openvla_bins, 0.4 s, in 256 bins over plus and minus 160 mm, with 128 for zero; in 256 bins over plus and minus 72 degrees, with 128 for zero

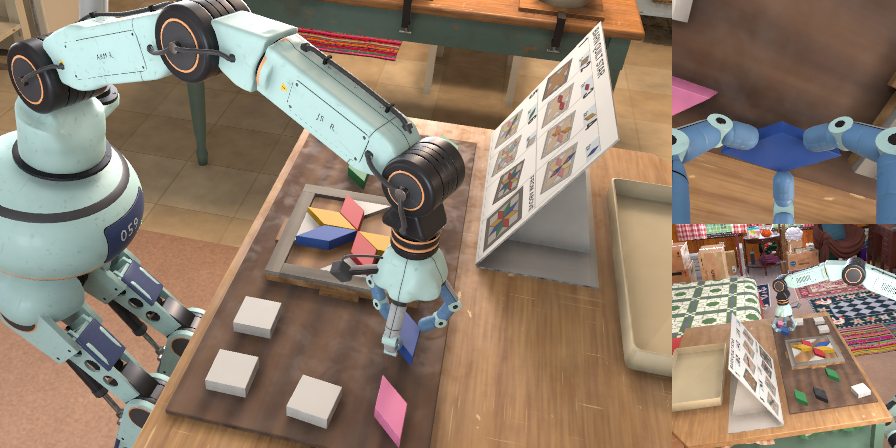R 91 144 968, -3 79 61, 38 -56 74, 41, tips 0 -31 133, 23 12 132, -24 14 133. Base. Camera 750, 4 -79 -62

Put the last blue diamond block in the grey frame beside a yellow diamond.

130 80 156 126 157 150 46 128 128 128 128 128 128 128 127 128 128 128 128
